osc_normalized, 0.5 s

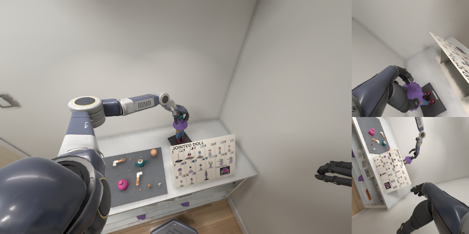R 358 -364 494, 30 -17 -94, 51 86 0, 96, tips 15 -12 123, 21 106 124, 4 106 125, -13 107 122, -28 104 102. L 626 193 314, 2 0 -100, -75 66 -1, 45, tips 15 -16 125, 24 -77 125, 6 -76 126, -10 -40 65, -21 -39 59. Base. Camera 111 29 848, 69 27 -68, 36 -93 0

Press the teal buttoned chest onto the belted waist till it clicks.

[0.000, 0.002, 0.001, 0.000, 0.000, 0.000, -1.00, 0.000, 0.000, 0.000, 0.000, 0.000, 0.000, 0.000, 0.000, 0.000, 0.000, 0.000, 0.000, 0.000, 0.000, 0.000, -0.521, 0.251, -0.246, 0.004, 0.007, -0.554, 0.36, 0.001, -0.029, -0.003, 0.000, 0.023, 0.000, 0.000, 0.023, 0.000, 0.000, 0.000, 0.000, 0.000, 0.000, 0.000, 0.000, 0.000, 0.000]
